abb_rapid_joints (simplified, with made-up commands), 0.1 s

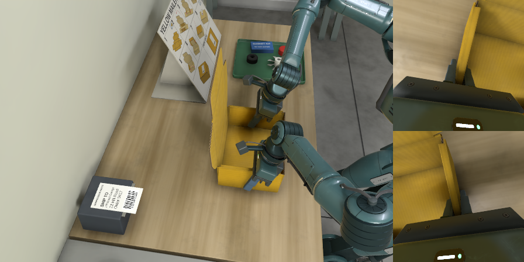R joints 107 16 -119 102 -101 63 88, 485 -45 24, 36 -3 -93, 2 -100 4, 11. L joints 97 48 -107 115 -112 73 72, 477 197 23, 35 6 -94, 1 -100 -5, 12. Torso joints 291. Base. Camera 504 871 909, 12 -69 -72, -99 -17 0
T_ROB_R: MoveAbsJ [107.4,16.5,-119.3,102.5,-100.7,63.1,87.6], v10, fine, tool0;
T_ROB_R: g_MoveTo 10.8;
T_ROB_L: MoveAbsJ [96.6,47.6,-107.5,114.6,-112.1,72.6,72.4], v10, fine, tool0;
T_ROB_L: g_MoveTo 12.4;
Set_torso [290.6];
Set_base [0.0,0.0,0.0];

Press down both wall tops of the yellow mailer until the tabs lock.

T_ROB_R: MoveAbsJ [106.7,15.1,-121.0,102.4,-103.3,63.6,90.2], v100, fine, tool0;
T_ROB_R: g_MoveTo 9.0;
T_ROB_L: MoveAbsJ [95.5,46.9,-108.7,114.7,-115.3,72.3,74.5], v100, fine, tool0;
T_ROB_L: g_MoveTo 10.3;
Set_torso [288.7];
